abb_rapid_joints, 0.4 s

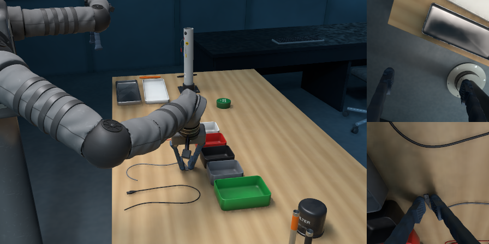R joints 57 52 -70 96 104 -81 -12, 547 -231 16, 10 33 -94, -96 28 0, 10. L joints 86 3 76 87 47 131 44, 441 615 226, 0 0 -100, 0 -100 0, 124. Camera 139 -1207 656, 34 84 -42, 92 -38 -1
T_ROB_R: MoveAbsJ [56.9,51.6,-70.0,95.8,104.0,-81.1,-11.7], vmax, fine, tool0;
T_ROB_R: g_MoveTo 10.1;
T_ROB_L: MoveAbsJ [86.2,3.1,76.2,86.8,47.4,130.5,43.8], vmax, fine, tool0;
T_ROB_L: g_MoveTo 124.0;

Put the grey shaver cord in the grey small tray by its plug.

T_ROB_R: MoveAbsJ [62.4,53.6,-70.0,100.5,109.5,-87.4,-5.5], vmax, fine, tool0;
T_ROB_R: g_MoveTo 9.0;
